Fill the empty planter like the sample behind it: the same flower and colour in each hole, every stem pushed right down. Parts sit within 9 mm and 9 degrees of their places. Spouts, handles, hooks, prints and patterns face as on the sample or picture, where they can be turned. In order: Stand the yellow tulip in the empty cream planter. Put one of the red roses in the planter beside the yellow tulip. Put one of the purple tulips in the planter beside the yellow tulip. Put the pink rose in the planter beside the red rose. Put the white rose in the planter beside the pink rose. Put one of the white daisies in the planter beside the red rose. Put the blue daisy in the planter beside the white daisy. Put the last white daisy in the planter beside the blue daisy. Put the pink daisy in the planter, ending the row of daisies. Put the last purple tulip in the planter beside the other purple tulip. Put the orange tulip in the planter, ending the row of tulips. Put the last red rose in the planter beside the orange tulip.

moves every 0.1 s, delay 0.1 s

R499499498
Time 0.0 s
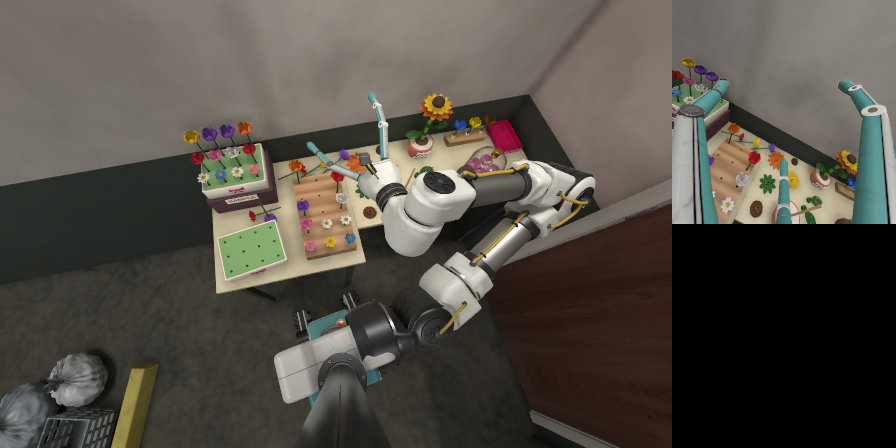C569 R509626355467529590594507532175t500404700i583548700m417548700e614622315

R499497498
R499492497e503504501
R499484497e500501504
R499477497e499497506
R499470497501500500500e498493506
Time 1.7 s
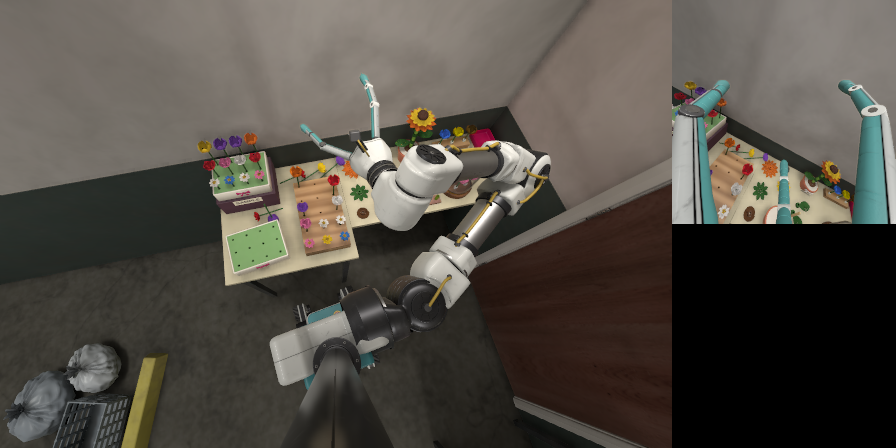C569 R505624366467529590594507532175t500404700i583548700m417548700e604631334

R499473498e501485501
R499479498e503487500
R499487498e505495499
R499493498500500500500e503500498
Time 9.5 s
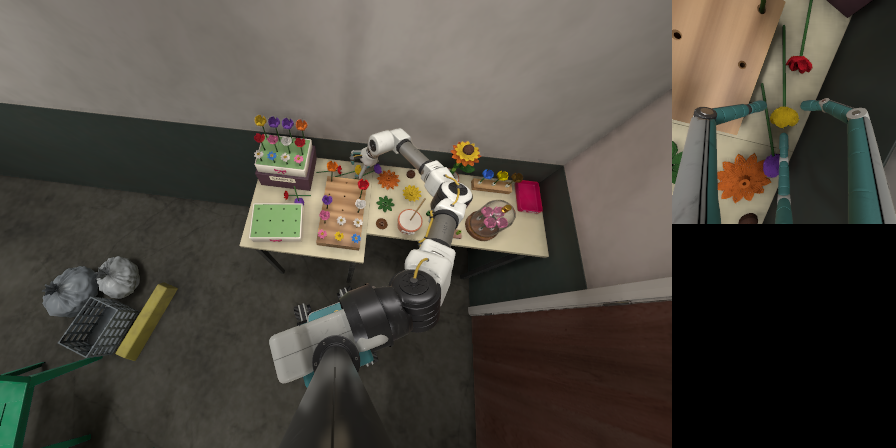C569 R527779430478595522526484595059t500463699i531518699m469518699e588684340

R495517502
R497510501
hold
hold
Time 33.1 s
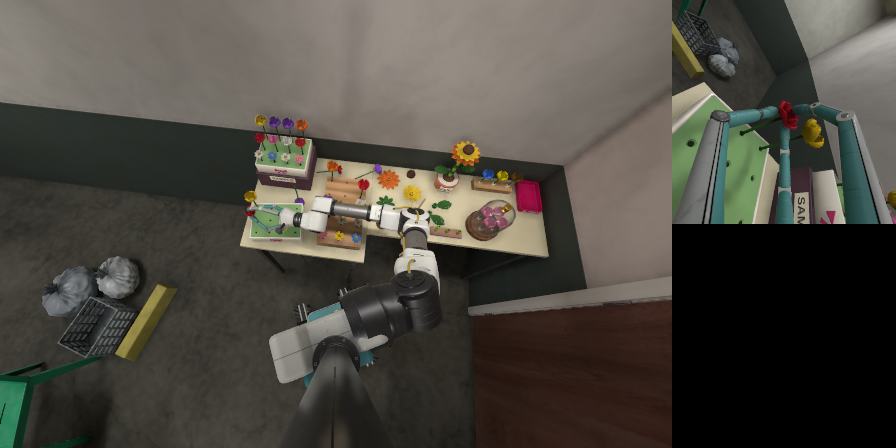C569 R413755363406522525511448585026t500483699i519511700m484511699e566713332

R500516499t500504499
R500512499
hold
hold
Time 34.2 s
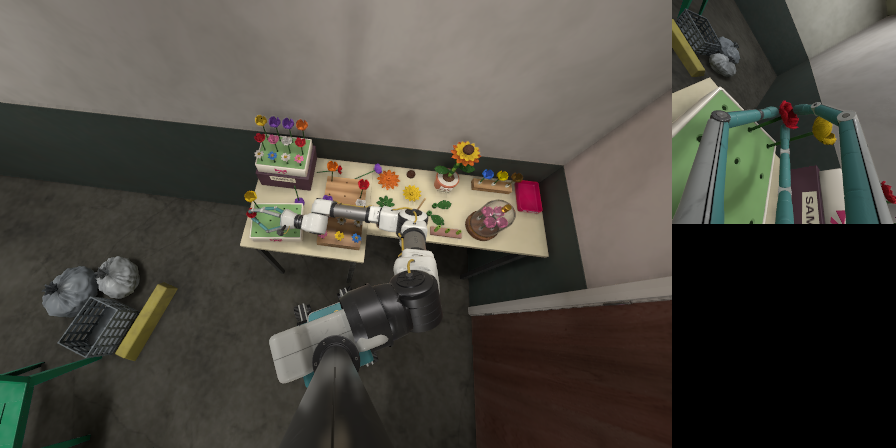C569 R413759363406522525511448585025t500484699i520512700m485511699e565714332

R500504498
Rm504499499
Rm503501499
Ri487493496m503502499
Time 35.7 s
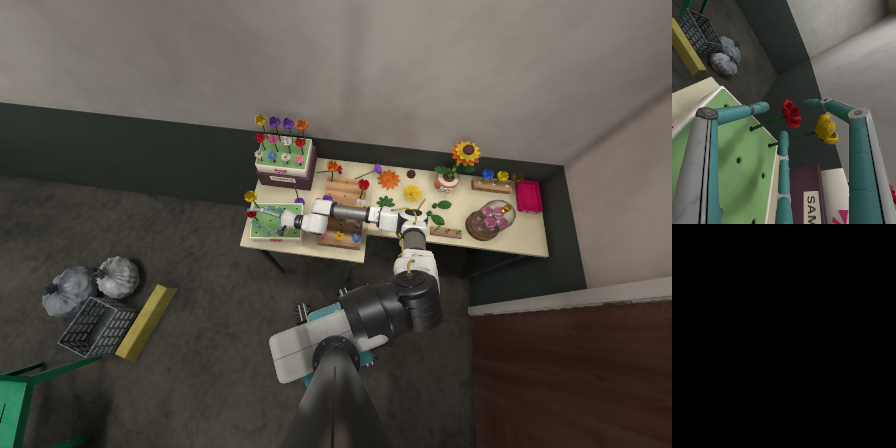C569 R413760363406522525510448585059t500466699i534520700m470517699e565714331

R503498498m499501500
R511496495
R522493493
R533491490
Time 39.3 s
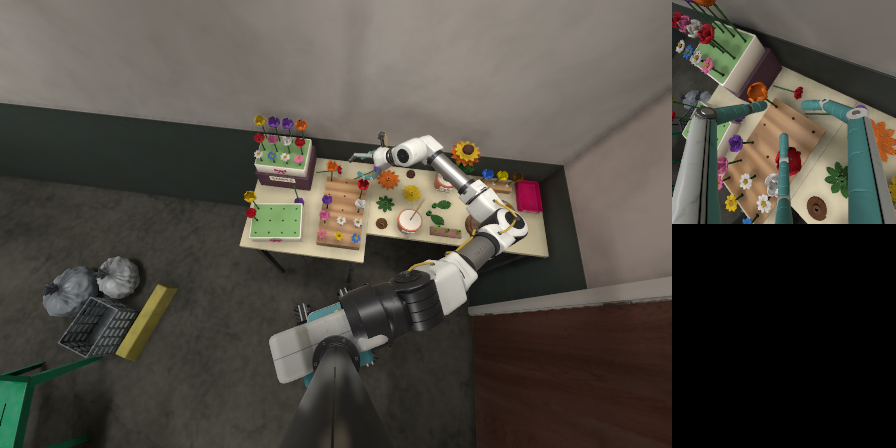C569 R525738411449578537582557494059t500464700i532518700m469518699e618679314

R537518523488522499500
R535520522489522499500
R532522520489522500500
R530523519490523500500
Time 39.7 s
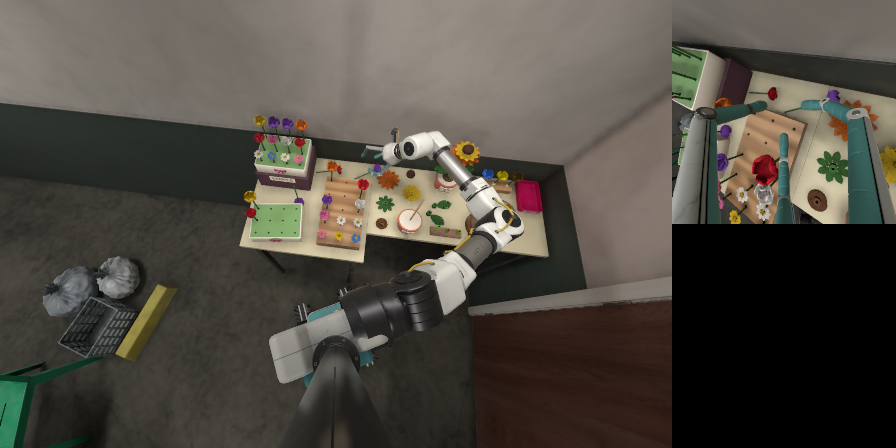C569 R538745419458583537577554466059t500464700i532518700m469518699e616680316

R528525517490523500500
R524527515491523500500
R521528513491523499500
R518531510492524499500
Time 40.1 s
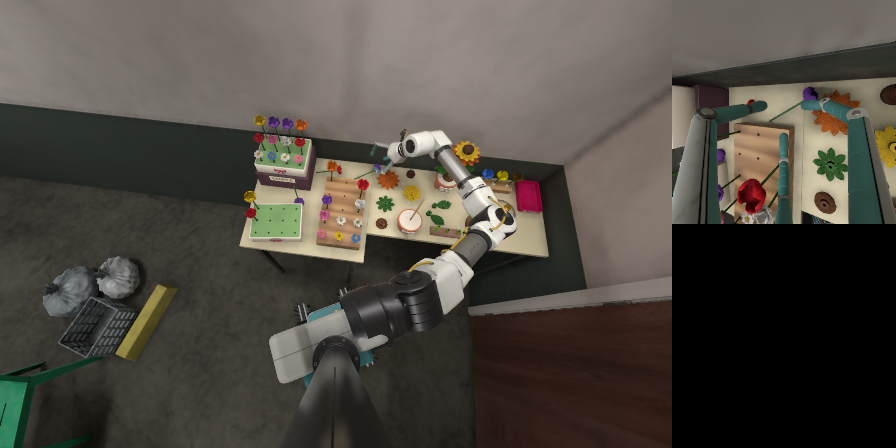C569 R548754425467587537565549441059t500464700i532518700m469518699e613682318

R514531507493523499500
R510530504494522500500
R506526502495519500500
R504521500496514500500
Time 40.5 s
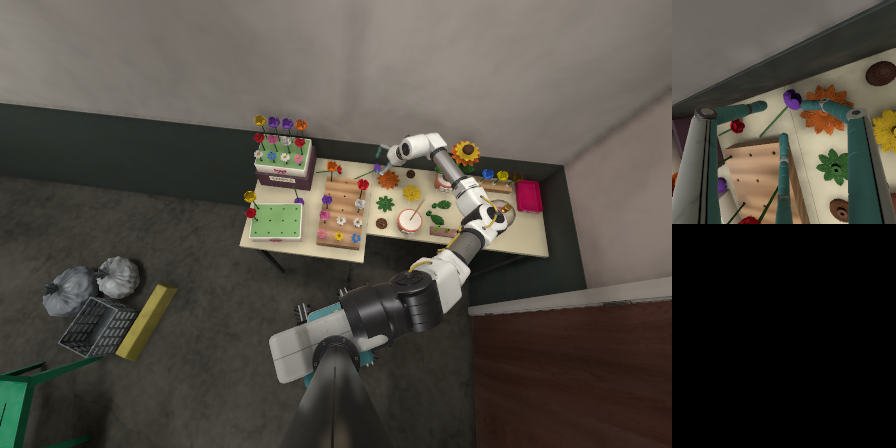C569 R554766427478591536545542421059t500464700i532518700m469518699e609687321

R501514499498509500500
R501507499499506499500
R500503499
hold
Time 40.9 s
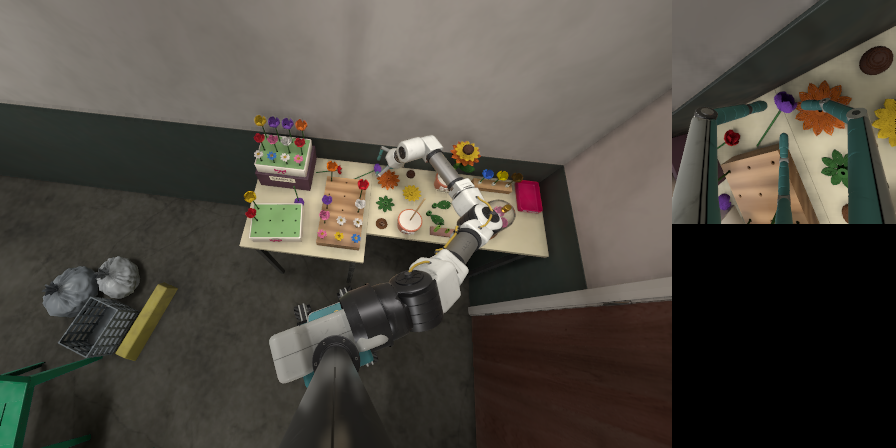C569 R555770428481591536538541417059t500464700i532518700m469518699e607688322

R499499499500500500500
hold
hold
hold
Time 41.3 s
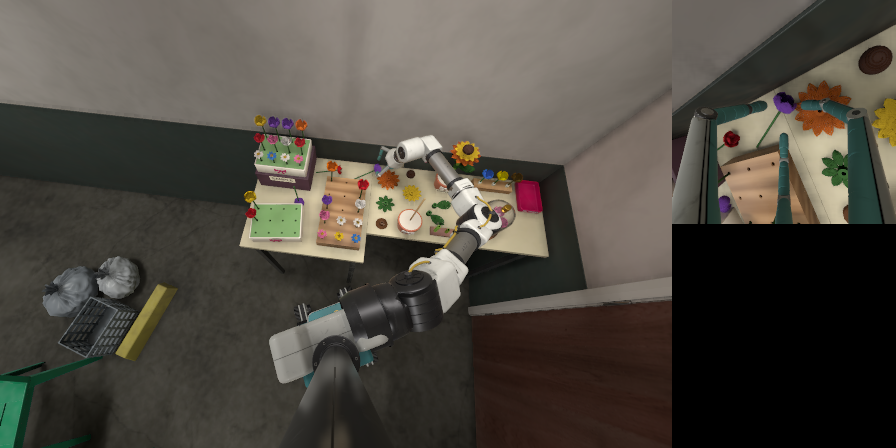C569 R555770428481591536538540417059t500464700i532518700m469518699e607688322

hold
hold
R498498498
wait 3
R498505501
R496512504
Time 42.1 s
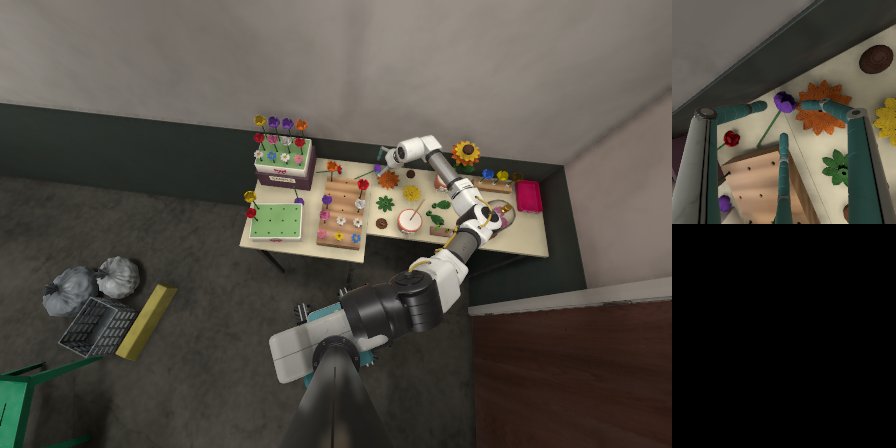C569 R555770428481591536538541417059t500464700i532518700m469518699e607688322

R494520506
R494523508
R494524508
R495522508
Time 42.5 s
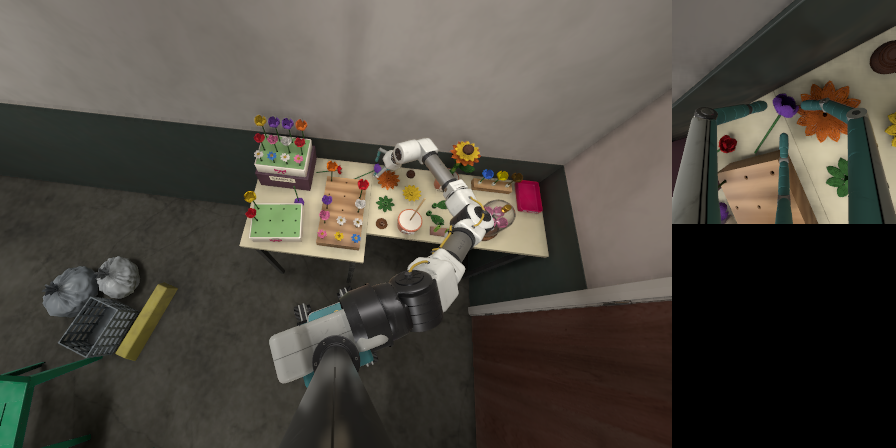C569 R553778431481591536538540417059t500464700i532518700m469518699e602693324

R495518507
R496514505
R497508502
hold
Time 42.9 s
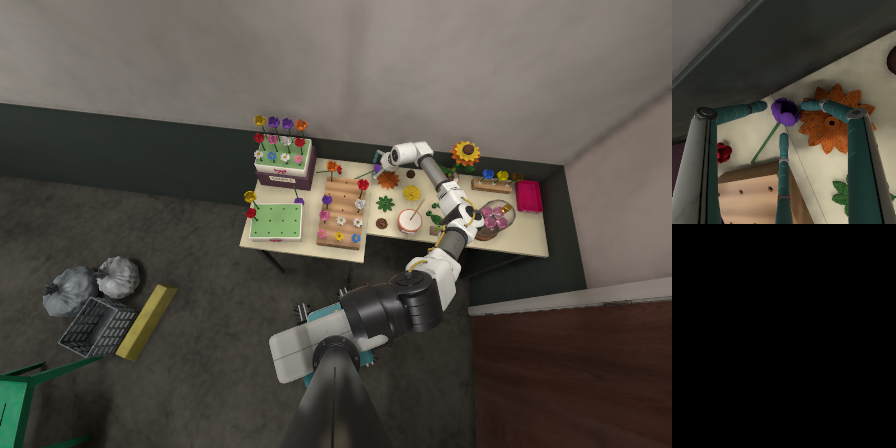C569 R552783433481591536538540417059t500464700i532518700m469518699e599695325

hold
hold
Rt500503500i497499500m502499500
Rt500505500i495498500m504498500
Rt500505500i495498500
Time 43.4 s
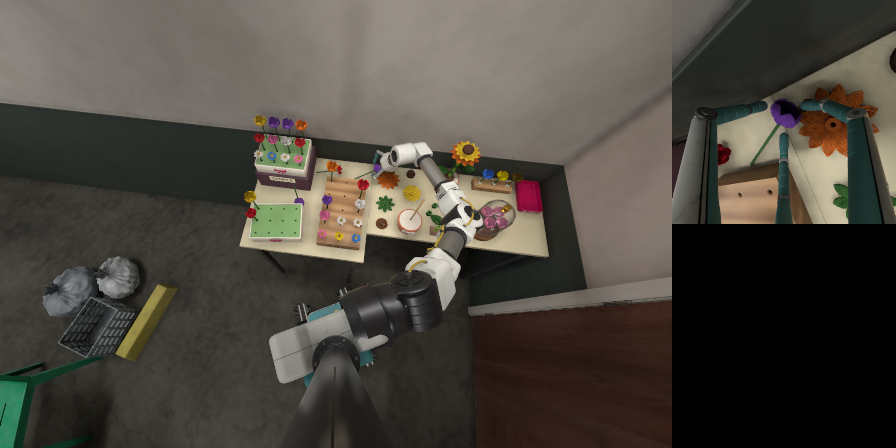C569 R552784433481591536538541417057t500465700i530518700m470518699e598696326

Rt500505500i495497500m504498500
Rt500505500i495497500m504498500
Rt500505500i495497500m504498500
Rt500505500i495497500m504498500
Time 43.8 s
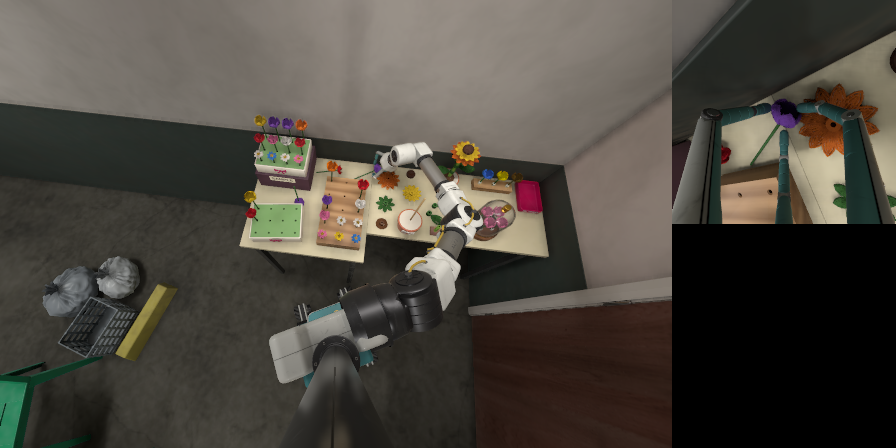C569 R552784433481591536538541417044t500472700i524514700m475515699e598696326

Rt500500499i499499500m504498501
Rm504498500
Rt500499500m504497500
Rm505497499
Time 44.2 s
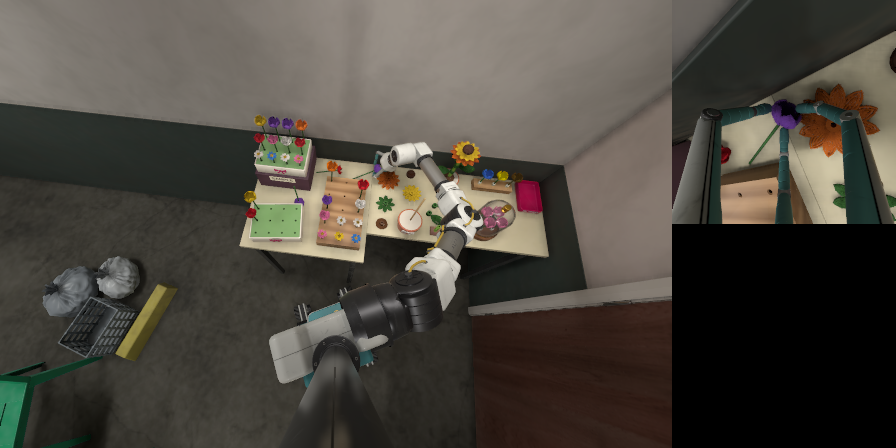C569 R552784433481591536538540417040t500472699i524514700m479512700e598696326

Rt500502500i495497499m503498499
Rt500506498i490495497m507496497
hold
Rt500505499i492496498m507496498
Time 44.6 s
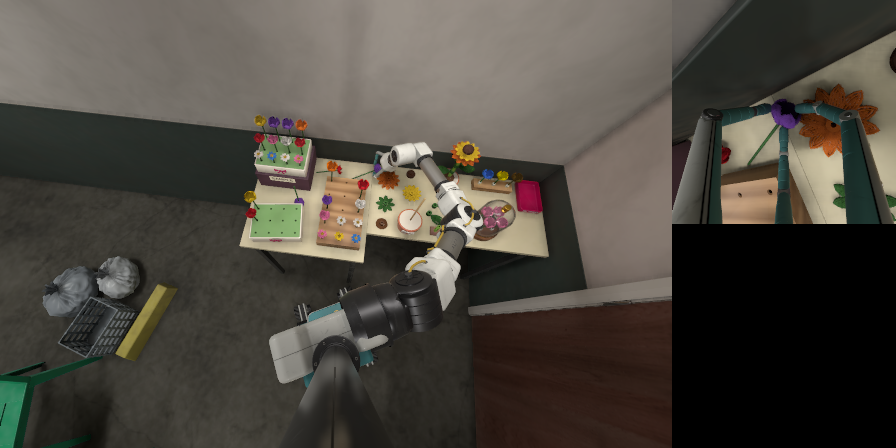C569 R552784433481591536538540417037t500473699i522513700m480511699e598696326

Rm508496498
Rt500505499i492495498m509496498
Rt500506499i491494498m510496498
Rt500505499i492495498m509496498
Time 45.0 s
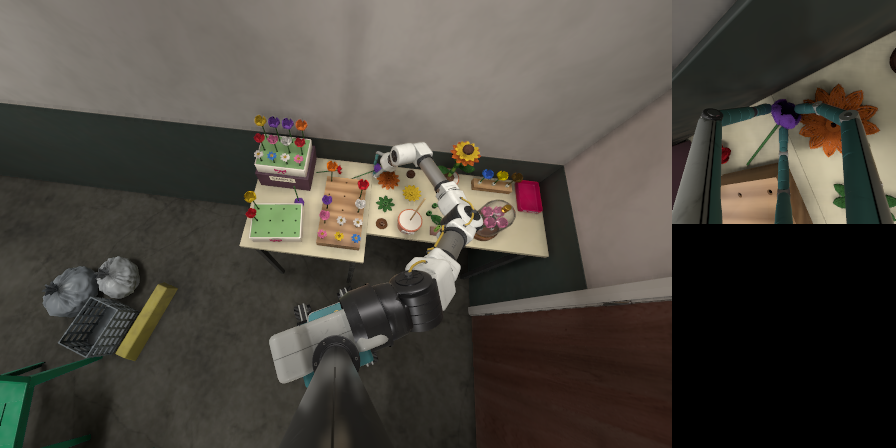C569 R552784433481591536538541417037t500473699i522513700m480511699e598696326

Rt500504499i493496498m507497498
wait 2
R499491499i492497498
R499482499
R500472499
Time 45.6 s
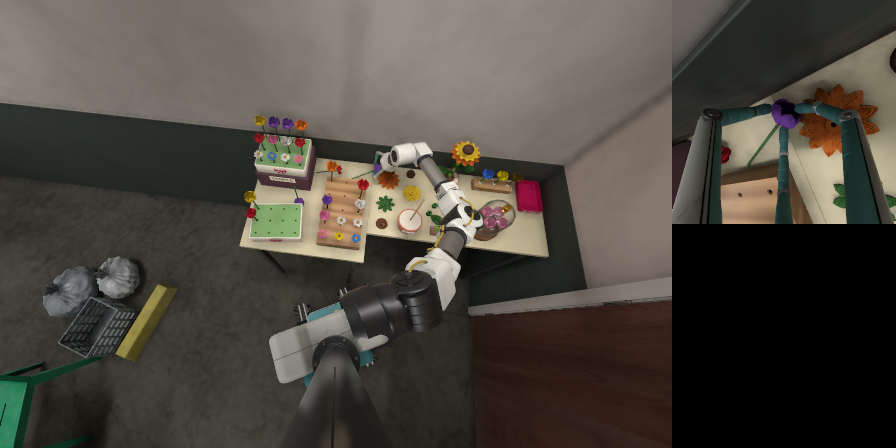C569 R552784433481591536538540417037t500473699i523513700m480511699e598696326

R499466498500499500500
R495465497502494500500
R488465496505488501500
R481465493508483501500
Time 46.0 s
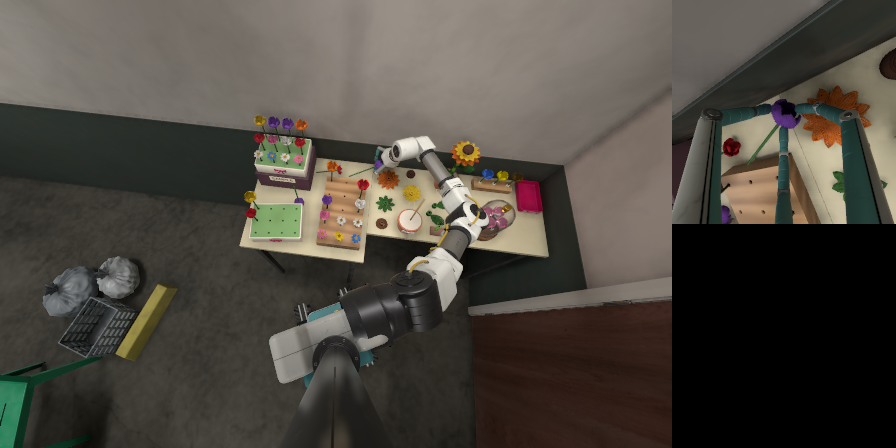C569 R551774433481591536539541418037t500473699i522513700m480511699e601692326

R474463490510480502500
R468462487511478502500
R462461485512478502500
R458461482513478502500
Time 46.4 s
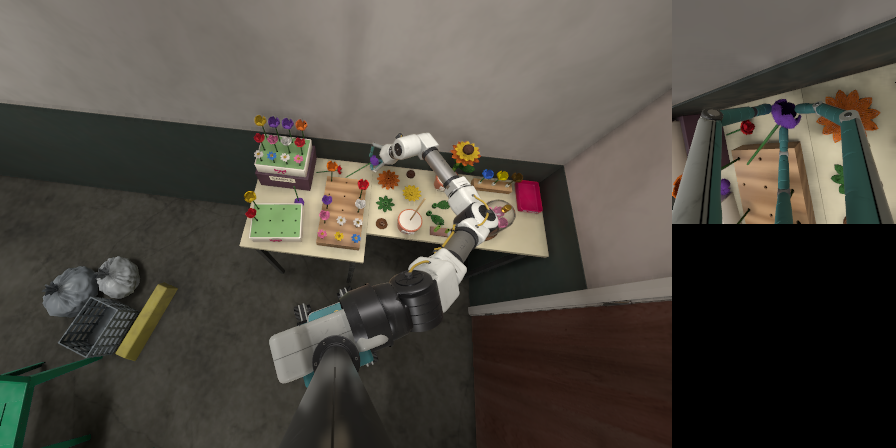C569 R543762431472587540554549432037t500473699i522513700m480511699e606688323

R454461480513478501500i492496498m509497498
R451463476514479501500m508497498
R448463475514480501500m509497498
R446465473515480501500m508497498
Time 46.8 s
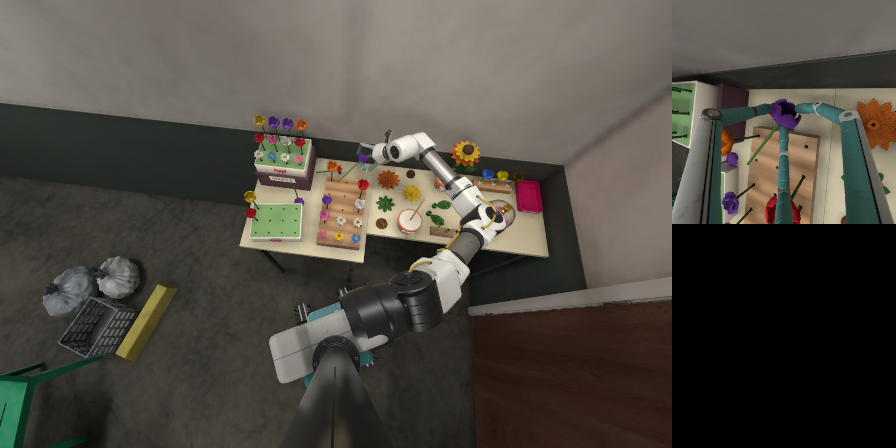C569 R526748425459579545569559459037t500473699i522513700m480511699e610686320

R444466472515480501500m509497498
R443468471516481500500m508497498
R442470470516482500500m509497498
R442471470517483500500t500503500m508497498
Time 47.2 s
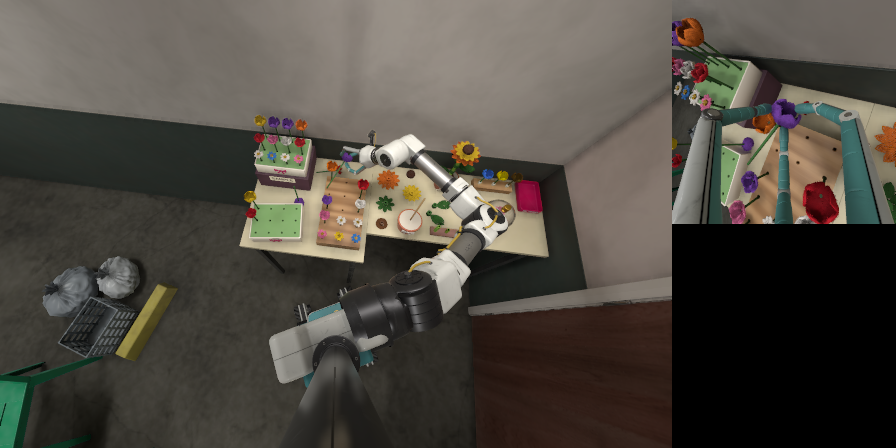C569 R510738418450572548575564482037t500473699i522513700m480511699e610686320

R441473469517483501500t500504500m509497498
R441476468517483500500t500503500m508497498
R440478468518484500500
R439481467519484500500
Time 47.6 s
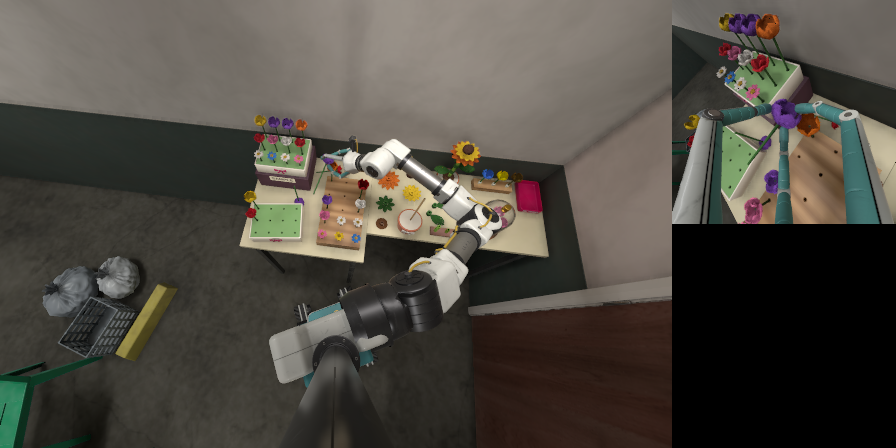C569 R490729408440563550576564510037t500473700i522513700m480511699e607689322

R439483467520485500500
R440485467520485500500
R441487468521486499500
R443491469521486499500
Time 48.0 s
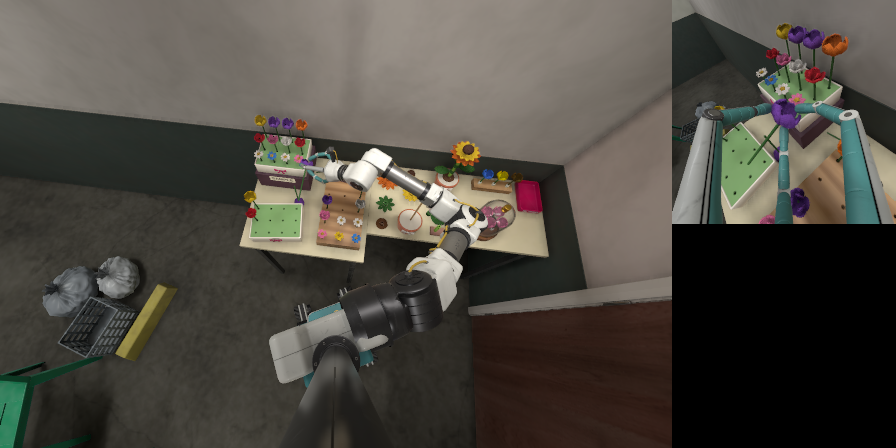C569 R470723399432552551572559537037t500473700i522513700m480511699e600695325

R445495470522487499500
R448499471522488499500
R451503472522489499500
R454507474523489499500
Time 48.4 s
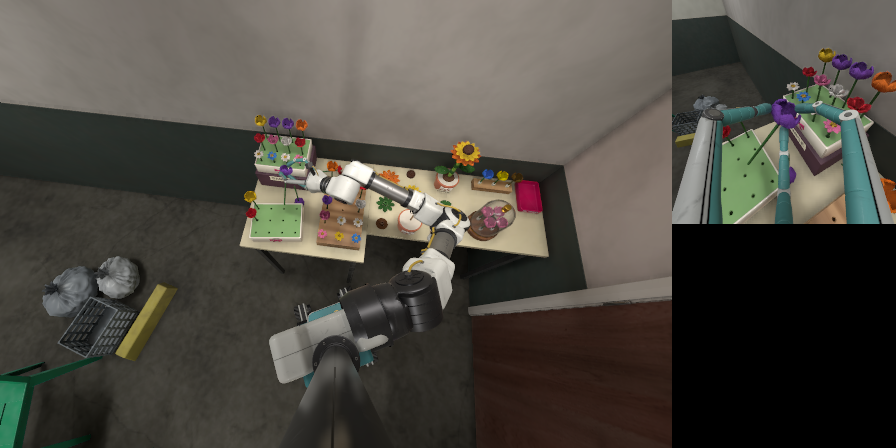C569 R451720389425540552566546560037t500473700i522513700m480511699e590703327

R458512476523490499500
R462517479524490500500e480528486
R466521481523491500500e481532479
R472525484523492500500e483532474
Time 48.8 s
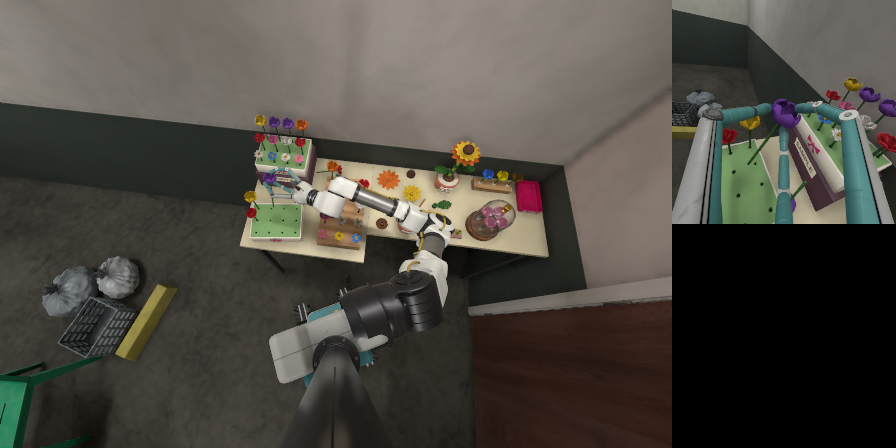C569 R437723382419528551558527577037t500473700i522513700m480511699e582712325

R478526488521494499500e486528475
R485524491518495499500e490521479
R491519494513497500500e494514485
R495514496508498500500e498509490
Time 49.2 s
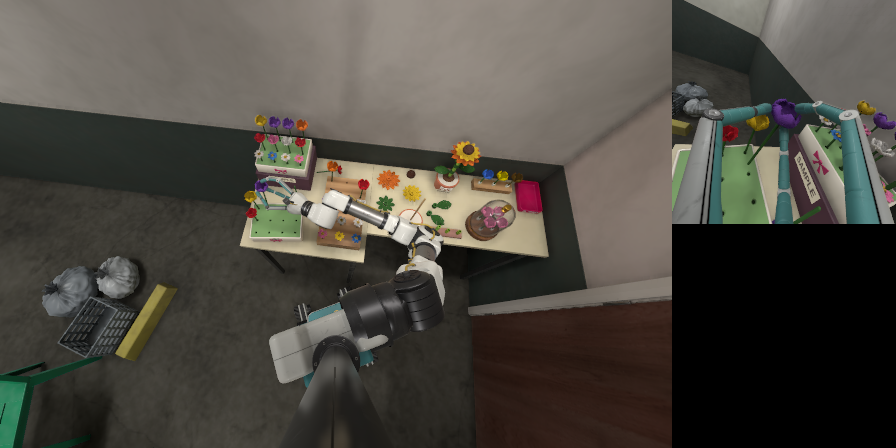C569 R429731378415516550551506586037t500473700i522513700m480511699e576722317

R497510497e499506493
R498507498502500500500e499504494
R499505499e500503495
Re501502497
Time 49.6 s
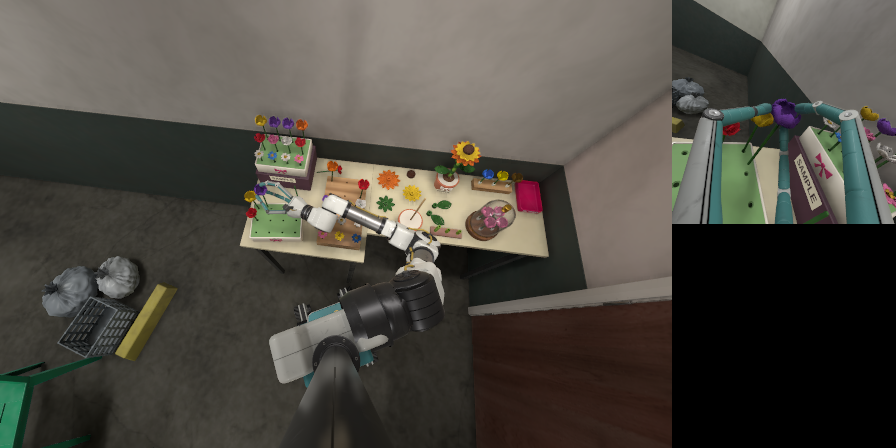C569 R427735377414512549550500587037t500473700i522513700m480511699e575725314

hold
hold
hold
R501502497501500497500
R502505496501500494500e503498501
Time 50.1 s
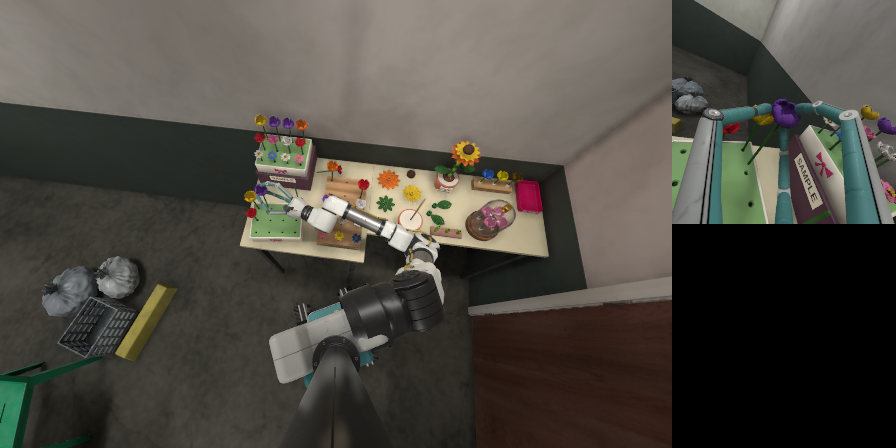C569 R427736377414512550550500587037t500473700i522513700m480511699e575726313

R501507496501500494500e502499499
R500507497e500501497
R499507498e500503496
R499508499e500504495
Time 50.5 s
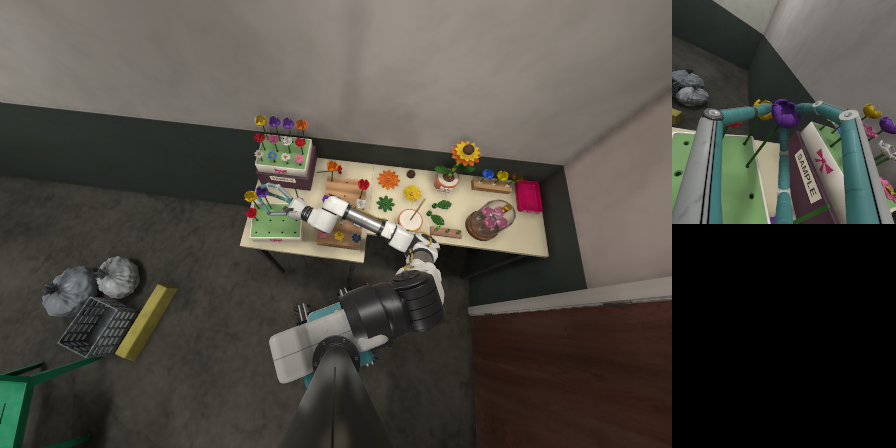C569 R428738377415516550550497587037t500473700i522513700m480511699e575726312

R499510499e499504494
R500512499e499504494
R500514498e500503494
R500516499t500504499i490497498m508496498e500503495
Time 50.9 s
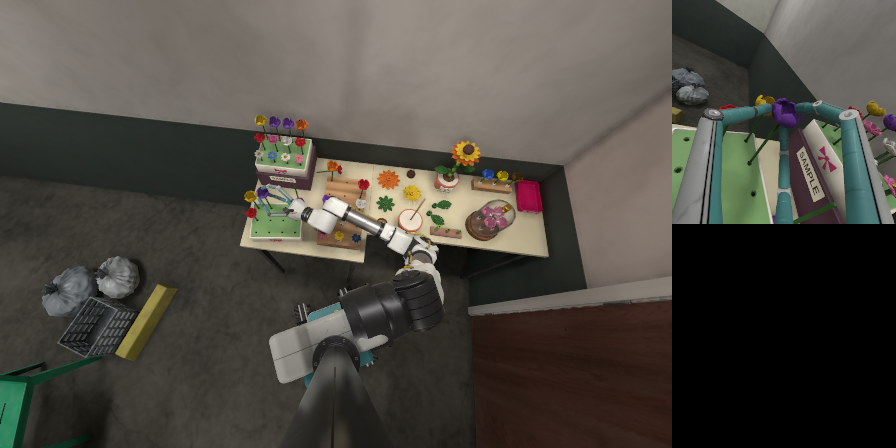C569 R428741377415516550550496587037t500473700i524513700m481511699e574728310

R500517499t500505499i487497497m507495498e499503495
R500518499i485497497e499503496
R500518499t500505499e499503496
R500518498i484497496e500502497
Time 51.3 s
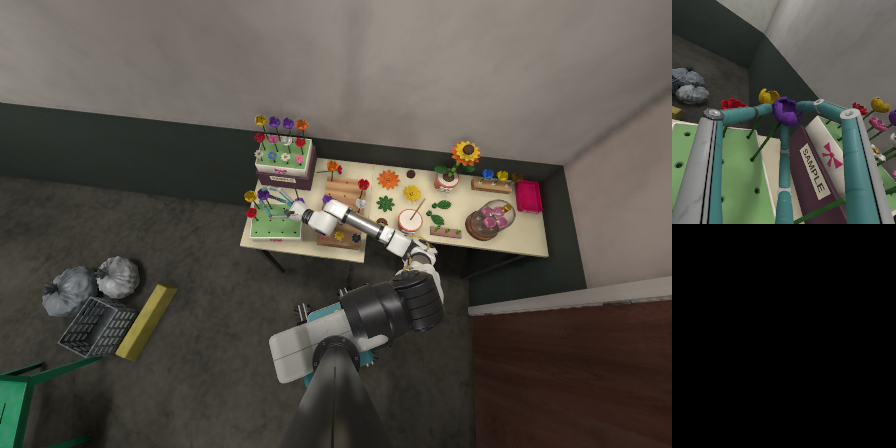C569 R428745377415516550550496587036t500474699i526513700m484511699e573729309

Re500501498
R500509498
hold
hold
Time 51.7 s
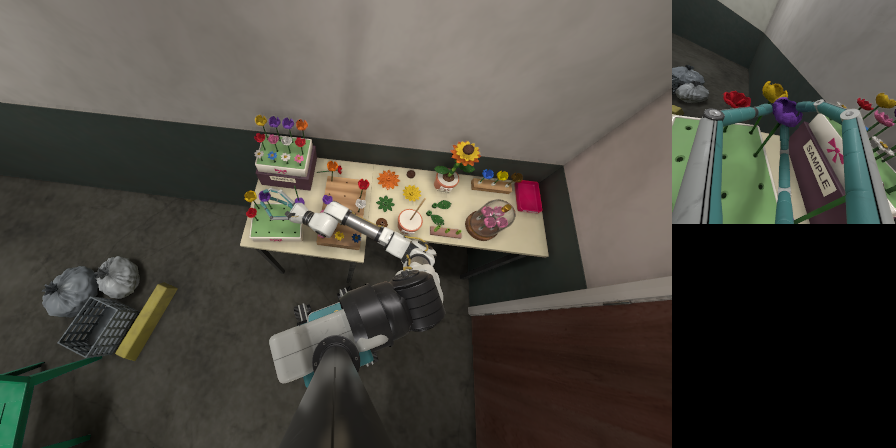C569 R428749377415516550550496587036t500474699i525513700m483511699e572730308

hold
hold
R499504498
R499505498
hold
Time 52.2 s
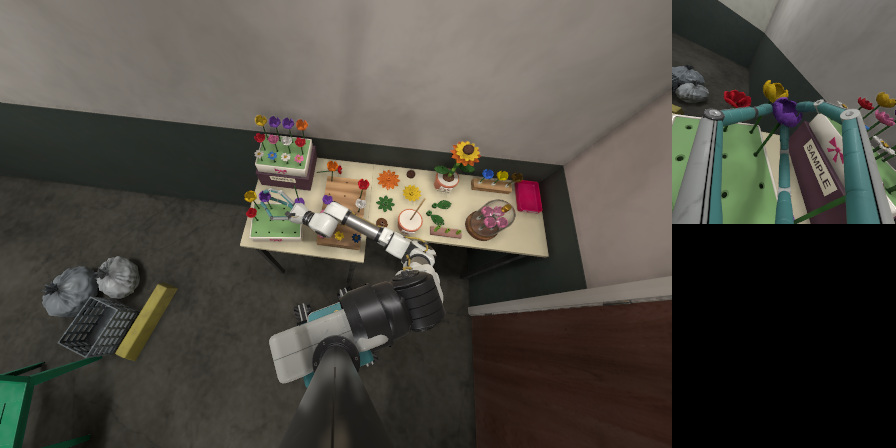C569 R428750377415516550550496587036t500474699i525513700m483511699e572730308

R500505499
R500504499
hold
Ri484497496m505497498
hold
R500503498t500502499i492499498m503498499e502500499
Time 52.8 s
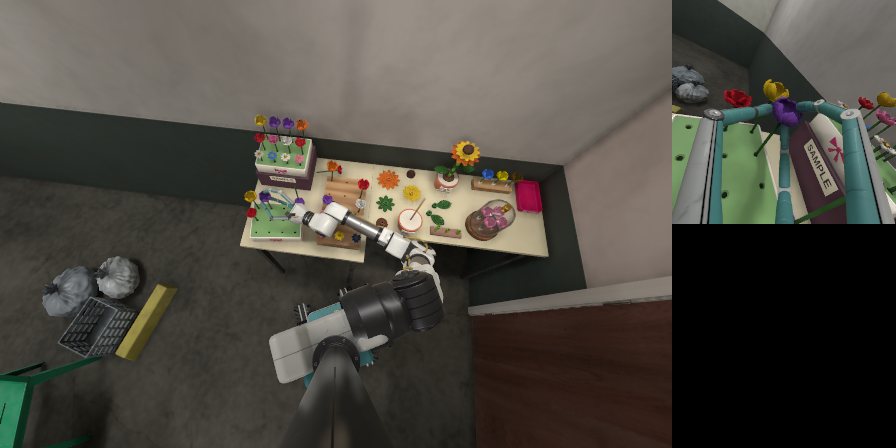C569 R428750377415516550550496587036t500474699i526514700m484511699e572730308

R500501498t500499500i500499500m500499500e501501498
R500500498i501500500m499500500e501501498
Rt500498500m498501500e502500499
Rt500497500i500501500m497502500
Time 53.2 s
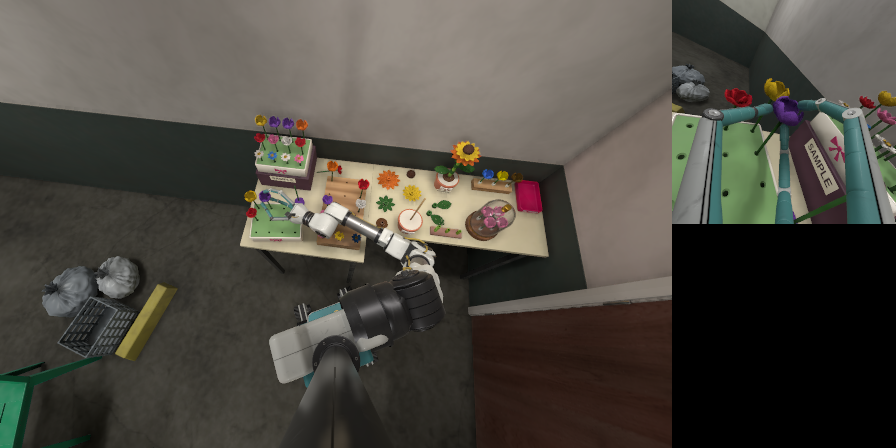C569 R428750377415516550550496587039t500474699i529514700m483511699e572731307

Rt500496500i501502500m497502500
Rt500492500i505505499m489506500
Rt500487500i510509499m484508500
Rt500490500i508506499
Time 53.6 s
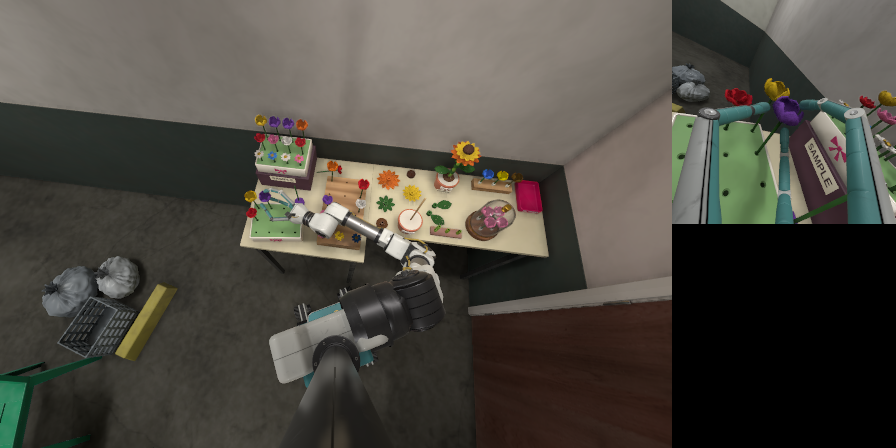C569 R428750377415517550550496587058t500464699i534519700m472517699e572731306

Ri503502500m492504500
R502498498i498499500
R508497494
R517495488e518499487
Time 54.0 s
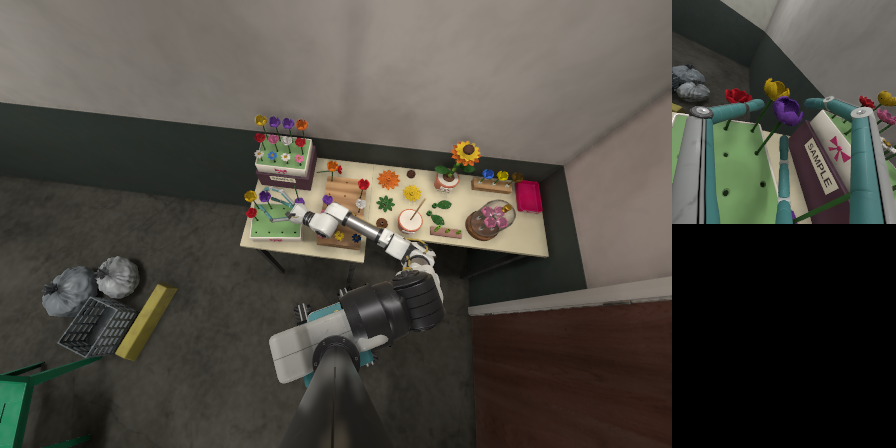C569 R429750377415517550550496587069t500459699i536521699m465520699e572731306

R527494482e527499478
R532492479499500500500e531498476
R528490483494500500500e527496482
R522488488487501500500e520496488
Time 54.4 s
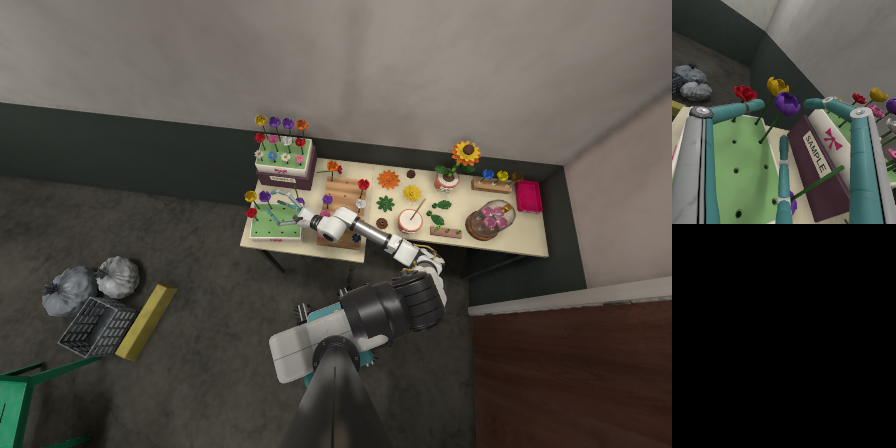C569 R437749372415517550550497587069t500459699i536521699m465520699e579731300

R519486492482502500500e516496491
R521485492478502500500e516495491
R526484492477503500500e518494491
R530485491477503500500
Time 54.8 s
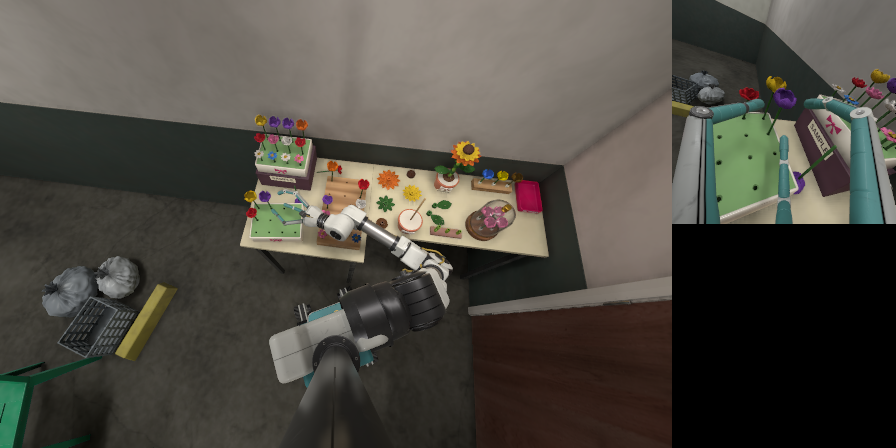C569 R446744368416529546552518584069t500459699i536521699m465520699e586730295

R533485491477504500500
R535486491477505499500
R537487491477506499500
R539488492477506498500
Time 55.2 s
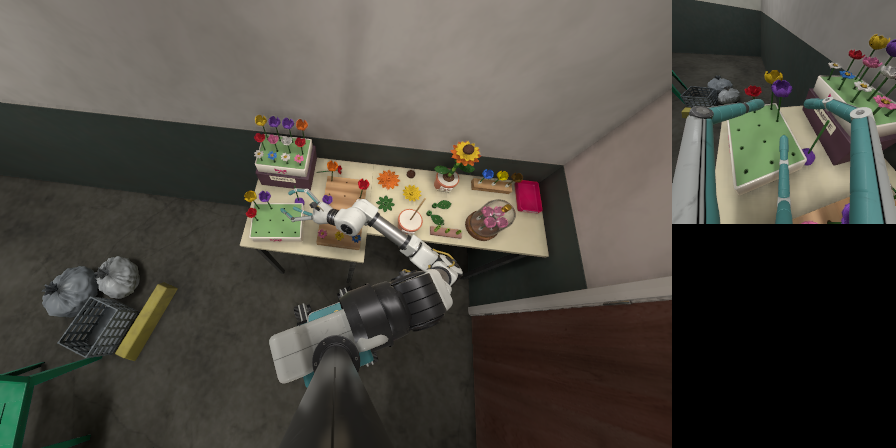C569 R457741366418541541556539573069t500459699i536521699m465520699e593727293

R540489492477507498500
R540490492477507498500e531475503
R539492493478508498500e531473503
R539493493478509497500e529473502
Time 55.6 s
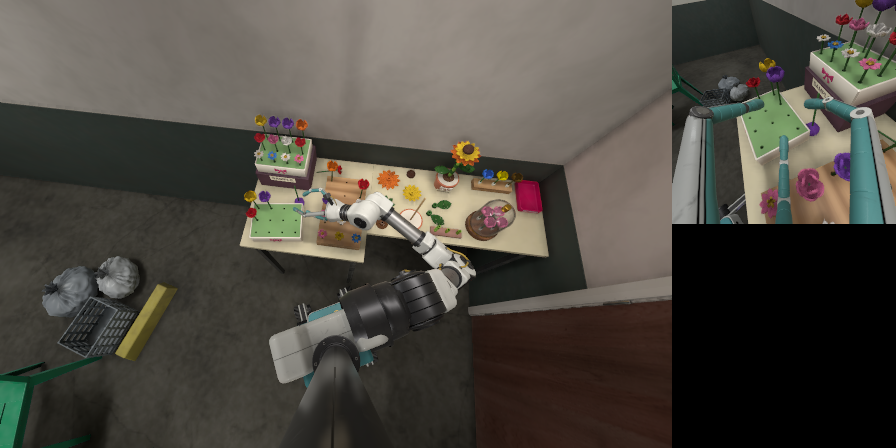C569 R471739363422552535562555556069t500459699i536521699m465520699e602720293

R538495494478509497500
R537496494479510496500
R534498495479510496500
R532500495479511496500
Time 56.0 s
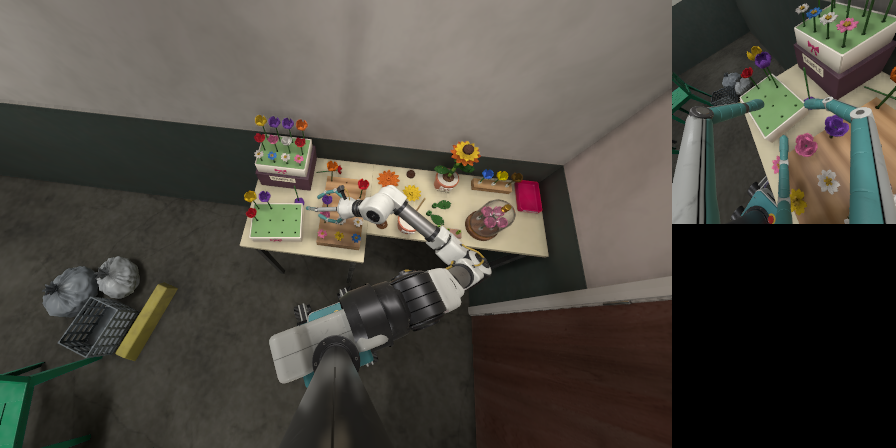C569 R482738361427562530569563537069t500459699i536521699m465520699e607714293

R528503496479511496500
R525505497480512495500
R520507497480512495500
R515509498481513494500
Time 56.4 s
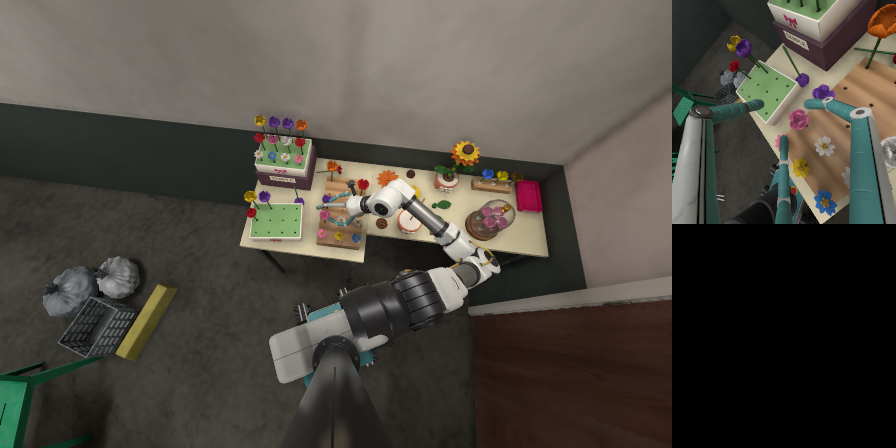C569 R492740360434571524575566512069t500459699i536521699m465520699e612709294

R509511499482513494500
R505512500484512494500
R501511500487510495500
R499509500490507496500
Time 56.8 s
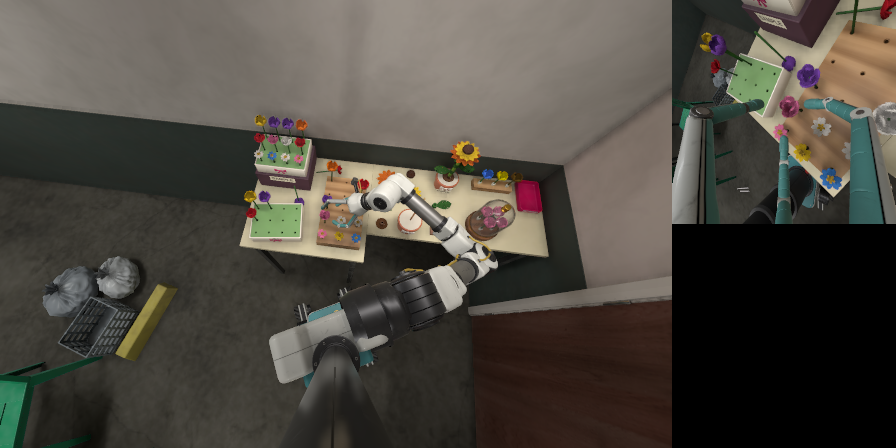C569 R496745359441579517578561488069t500459699i536521699m465520699e610708298

R498506499
R498503499497502499500
hold
R499499499499501500500
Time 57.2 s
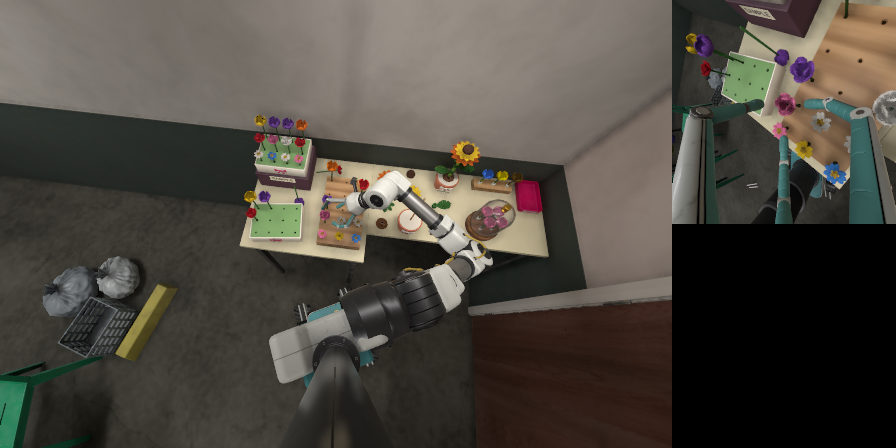C569 R496747359444582514579558480069t500459699i536521699m465520699e608710300

hold
hold
hold
R495505499t500503500i497498500m503498500
R491512501t500505500i496497500m504498500
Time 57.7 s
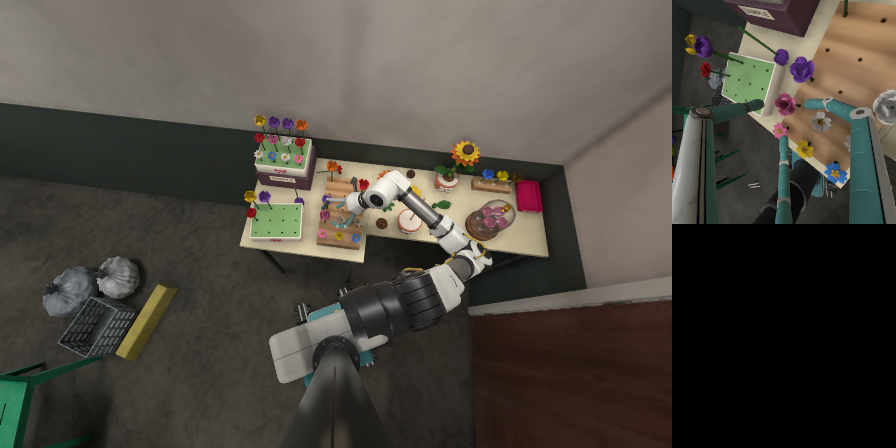C569 R496747359444582514579558478069t500459699i536521699m465520699e607710300

R486518502i496497500
R484521502t500504500i496497500m504498500
R484521502i496498500m503498500
R485520502t500507499i491495498m509495499
